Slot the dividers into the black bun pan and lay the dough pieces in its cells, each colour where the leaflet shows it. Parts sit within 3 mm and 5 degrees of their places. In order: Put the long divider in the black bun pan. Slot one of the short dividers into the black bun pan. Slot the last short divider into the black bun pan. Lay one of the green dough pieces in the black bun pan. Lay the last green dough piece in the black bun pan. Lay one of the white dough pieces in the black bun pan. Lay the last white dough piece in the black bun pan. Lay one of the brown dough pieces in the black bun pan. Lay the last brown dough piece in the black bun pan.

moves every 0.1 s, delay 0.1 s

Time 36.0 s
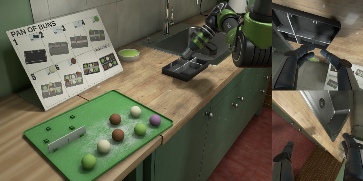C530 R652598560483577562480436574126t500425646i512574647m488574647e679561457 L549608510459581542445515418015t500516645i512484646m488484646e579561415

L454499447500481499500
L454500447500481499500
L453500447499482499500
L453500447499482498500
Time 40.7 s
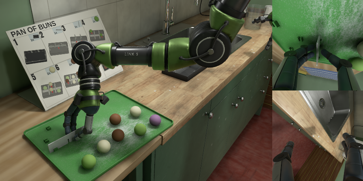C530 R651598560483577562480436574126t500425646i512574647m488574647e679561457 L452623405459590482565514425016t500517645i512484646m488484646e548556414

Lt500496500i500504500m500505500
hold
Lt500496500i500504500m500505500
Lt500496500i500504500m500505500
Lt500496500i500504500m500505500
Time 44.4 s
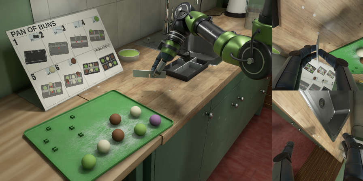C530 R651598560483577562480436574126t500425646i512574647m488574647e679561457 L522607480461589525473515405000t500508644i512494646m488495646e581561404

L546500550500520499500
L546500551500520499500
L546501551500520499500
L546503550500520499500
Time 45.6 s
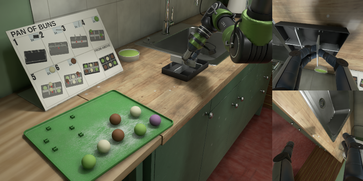C530 R652598560483577562480436574126t500425646i512574647m488574647e679561456 L556613517478590538431514429000t500508644i512494646m488495646e579560422

hold
hold
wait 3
L499499498
hold
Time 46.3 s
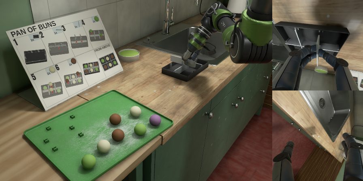C530 R652598560483577562480436574126t500425646i512574647m488574647e679561457 L556614517478590539431514429000t500508644i512494646m488495646e579560422

hold
hold
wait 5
L501502500499501502500
L501505500499502504500
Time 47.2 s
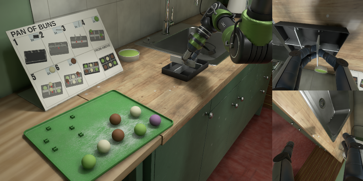C530 R652598560483577562480436574126t500425646i512574647m488574647e679561457 L555614517478590539431514429000t500508644i512494646m488495646e579560422

L501508500499502504500
L500511499
L500514499
L500517499
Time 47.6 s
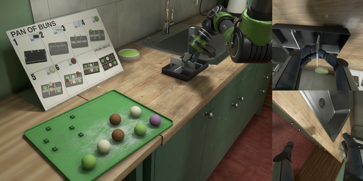C530 R652598560483577562480436574126t500425646i512574647m488574647e679561457 L555617517476589538430510430000t500508644i512494646m488495646e579560422

L500516499
L500515499
L499512500
L499507500
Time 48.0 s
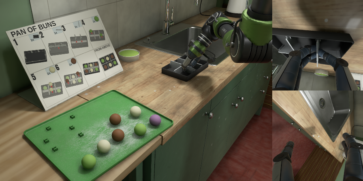C530 R652598560483577562480436574126t500425646i512574647m488574647e679561457 L555622517475589538430510430000t500508644i512494646m488495646e579560422

L500503499t500479489i500519490m500520489
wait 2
L500501499t500484492i500514493m500515492
L500500499t500494498i500505498m500505498
L500499499t500501500i500499500m500499500
L500497499t500502500i500498500m500498500
L500489499t500503500i500497500m500497500
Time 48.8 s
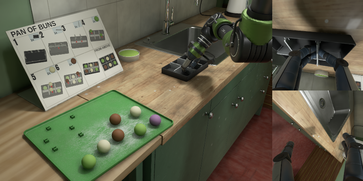C530 R652598560483577562480436574126t500425646i512574647m488574647e679561457 L555623517476589538430511430000t500509644i512493646m488493646e579560423

L499478497t500504500i500496500m500496500
L494466487499500499500t500514500i500487500m500484500
L487460474498500498500t500519501i500480501m500477500
L479465458497499496500t500515501m500482500
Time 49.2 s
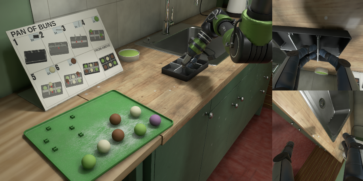C530 R651598560483577562480436574126t500425646i512574647m488574647e679561457 L555617516476589538430511430011t500516645i512487646m488487646e579560421

L474475446496499495500m500491500
L470487438495499494500t500503500
L469494436495499494500
L469498436495499494500
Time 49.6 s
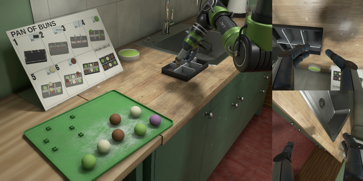C530 R652598560483577562480436574126t500425646i512574647m488574647e679561456 L547608501481592534431512429042t500530645i512471647m488471647e579561409

L469499436495499495500
L469499436495498495500
L469499436495498495500
L469499435495498494500
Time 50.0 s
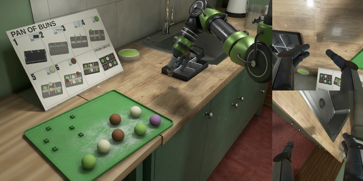C530 R651598560483577562480436574126t500425646i512574647m488574647e679561457 L536607479487595528432513428043t500531645i512471647m488471647e584560395

L469499435495499494500
L469500436495499494500
L469500436495499495500
L469500436495499495500
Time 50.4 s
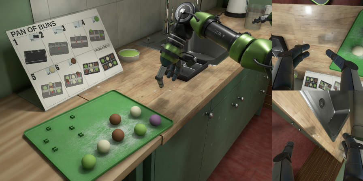C530 R651598560483577562480436574126t500425646i512574647m488574647e679561457 L525607457495597523434514426043t500531645i512471647m488471647e593559390

L469500436495498495500
L468500436495498495500
L468501435495499495500
L468503436494499494500
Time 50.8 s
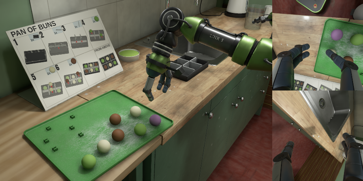C530 R651598560483577562480436574126t500425646i512574647m488574647e679561457 L515607436501598519436515424043t500531645i512471647m488471647e600558396

L470507439494499494500
L475511450495499496500
L482514463497499497500
L490511479
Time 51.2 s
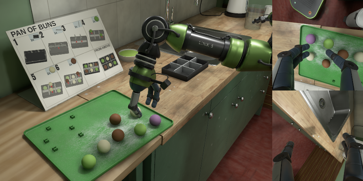C530 R651598560483577562480436574126t500425646i512574647m488574647e679561457 L504610414509599513438516423043t500531645i512471647m488471647e594560405

hold
hold
hold
hold
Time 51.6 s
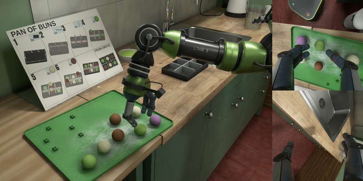C530 R651598560483577562480436574126t500425646i512574647m488574647e679561457 L502612411509599512439515422043t500531645i512471647m488471647e593560406

L499510497499500500500
L497519496
L497525496
L498524497
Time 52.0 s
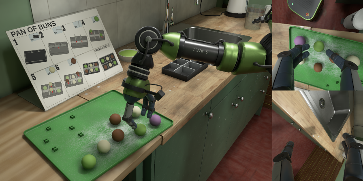C530 R651598560483577562480436574126t500425646i512574647m488574647e679561457 L502615410510599511439515422043t500531645i512471647m488471647e593560406

L499516498
L500508499
hold
hold
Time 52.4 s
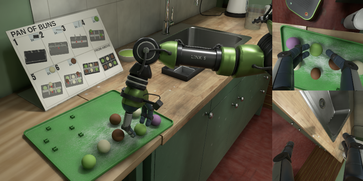C530 R651598560483577562480436574126t500425646i512574647m488574647e679561457 L501621410510599511439515422043t500531645i512471647m488471647e592560406

hold
Lt500495500i500505500m500505500
hold
Lt500495500i500505500m500505500
Lt500495500i500505500m500505500
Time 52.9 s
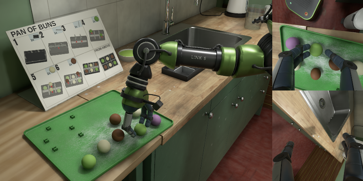C530 R651598560483577562480436574126t500425646i512574647m488574647e679561457 L501621410509599511439515422037t500527645i512474647m488474647e592560406

Lt500495500i500505500m500505500
Lt500495500i500506500m500505500
Lt500499500i500501500m500501500
Lt500497499i500503499m500503499
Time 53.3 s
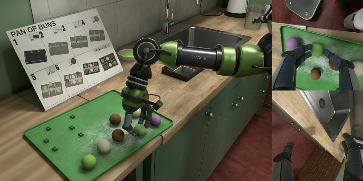C530 R651598560483577562480436574126t500425646i512574647m488574647e679561457 L501621410509599511439515422028t500523646i512478647m488478647e592560406

Lt500493498i500505498m500505498
Lt500491497i500507498m500506498
L501499499
L501497499t500492497i500507498m500507498
L501490499
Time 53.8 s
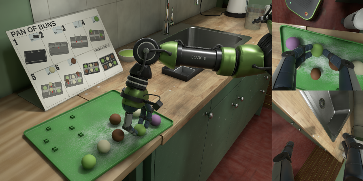C530 R651598560483577562480436574126t500425646i512574647m488574647e679561457 L501621410509599511439515422025t500521645i512479647m488479646e592560406

L501480499i500507498
L503471508500502500500t500493498
L508466523500505500500
L514469540500508500500
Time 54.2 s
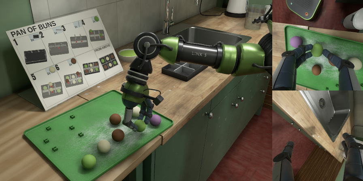C530 R651598560483577562480436574126t500425646i512574647m488574647e679561457 L501616410509599511438514422024t500521645i512479647m488480646e592560406

L519478552500511500500
L521487559500513500500
L522494562501514500500
L522498564501514500500
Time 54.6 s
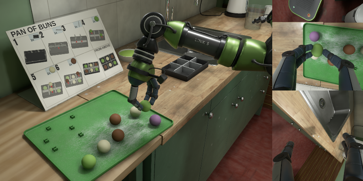C530 R651598560483577562480436574126t500425646i512574647m488574647e679561457 L506607426510599509430513430023t500521645i512480646m488480646e593560402

L522499564501514499500
L522500564501514499500
L522500564501514499500
L522500565501514500500
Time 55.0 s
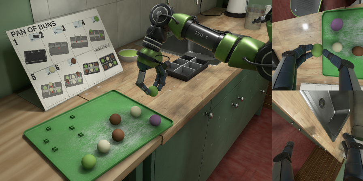C530 R651598560483577562480436574126t500425646i512574647m488574647e679561457 L514607448511599507419513442023t500521645i512480646m488480646e588561400

L523500565501514499500
L523500565501514499500
L522499565501514499500
L522499565501514500500
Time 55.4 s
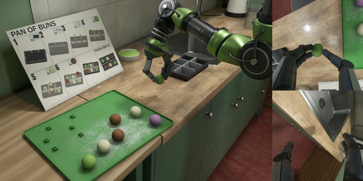C530 R651598560483577562480436574126t500425646i512574647m488574647e679561457 L522607472513599505410513458023t500520645i512480646m488481646e579561408

L522499565501514500500
L523500564501514499500
L522500564501513499500
L522501563501513499500
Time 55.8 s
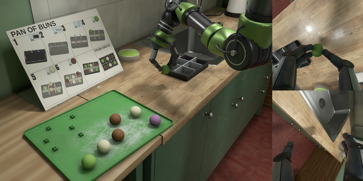C530 R651598560483577562480436574126t500425646i512574647m488574647e679561457 L529607492513599503405513471023t500520645i512480646m488481646e575561417

L521503562501513500500
L519506554501512500500
L515510541501509500500
L510510526501506500500
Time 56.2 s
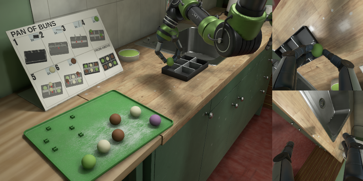C530 R651598560483577562480436574126t500425646i512574647m488574647e679561456 L537609515514599501402514488023t500520645i512480646m488481646e571557435

hold
L502502504
hold
hold
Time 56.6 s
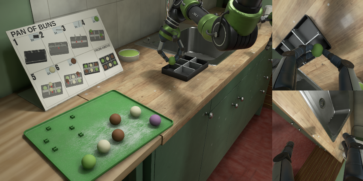C530 R652598560483577562480436574126t500425646i512574647m488574647e679561456 L538611520514599500401514491023t500520645i512480646m488481646e571556437

hold
hold
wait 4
L500503499
L500507500500501499500
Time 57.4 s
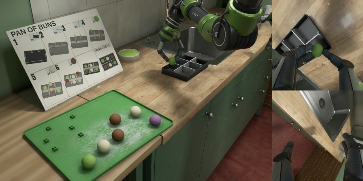C530 R651598560483577562480436574126t500425646i512574647m488574647e679561456 L538611520514599501401514491023t500520645i512480646m488481646e571556437

L500511500
L500512499
L500514499
L500515499
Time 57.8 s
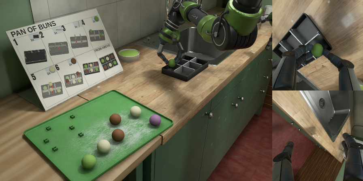C530 R651598560483577562480436574126t500425646i512574647m488574647e679561456 L538615520515599500401515492023t500520645i512480646m488481646e571556437

L501515499
L500512499501500500500
L500509499
L500506499
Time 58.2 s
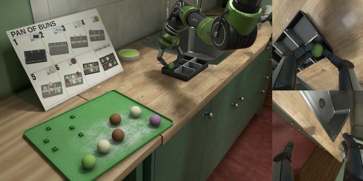C530 R651598560483577562480436574126t500425646i512574647m488574647e679561456 L538620520515599501401515492023t500520645i512480646m488481646e571556438

hold
hold
hold
hold
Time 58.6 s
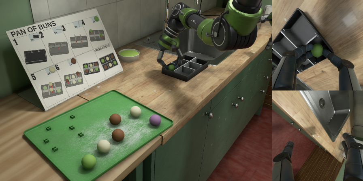C530 R651598560483577562480436574126t500425646i512574647m488574647e679561456 L538621520515599501401515492023t500520645i512480646m488481646e571556437

Lt500497499i500503499m500503499
Lt500499500i500501500m500501500
Lt500502500i500498500m500498500
Lt500503500i500497500m500497500
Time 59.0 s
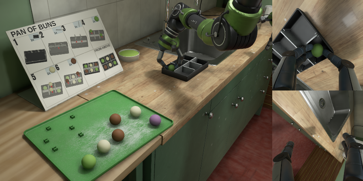C530 R651598560483577562480436574126t500425646i512574647m488574647e679561456 L538621520515599501401515492024t500521645i512480646m488480646e571556437

Lt500502500
hold
L500498499
L500497499m500499500
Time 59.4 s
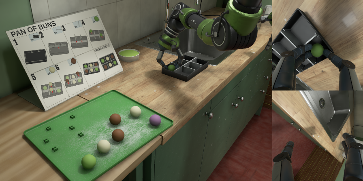C530 R651598560483577562480436574126t500425646i512574647m488574647e679561456 L538621520515599501401515492028t500523645i512478646m488478646e571556437

L500491499m500499500
L500483499i500499500
L497474492500499500500t500501500m500499500
L491467480500497500500i500499500
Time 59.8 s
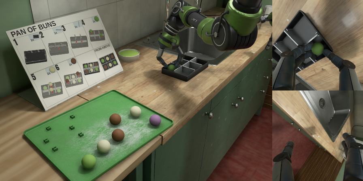C530 R651598560483577562480436574126t500425646i512574647m488574647e679561456 L538618520515599501401515492029t500524645i512477646m488477646e571556437

L483468465500496500500i500499500
L477475452500494500500t500501500m500499500
L473485444500493500500
L472493440499493500500
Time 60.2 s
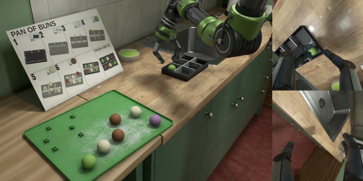C530 R652598560483577562480436574126t500425646i512574647m488574647e679561456 L532608508515599502402515487032t500525645i512476646m488476646e571558430

L471497439499493500500
L471499439499493500500
L471499439500493500500
L471500438500493500500
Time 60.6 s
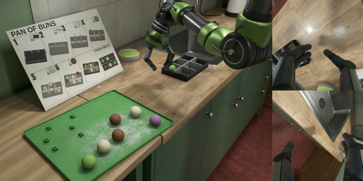C530 R651598560483577562480436574126t500425646i512574647m488574647e679561456 L522607488515599503404515479032t500525645i512476646m488476646e574561417

L471500438499492500500
L471500438499492501500
L471499439499493501500
L471499439499493501500
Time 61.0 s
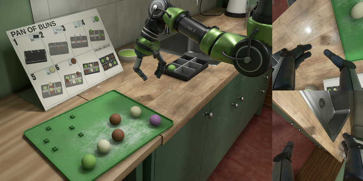C530 R651598560483577562480436574126t500425646i512574647m488574647e679561457 L512607467515599505406516470032t500525645i512476646m488476646e578561409

L471499439500493501500
L471500439500492501500
L471500438499492501500
L470500438499493500500
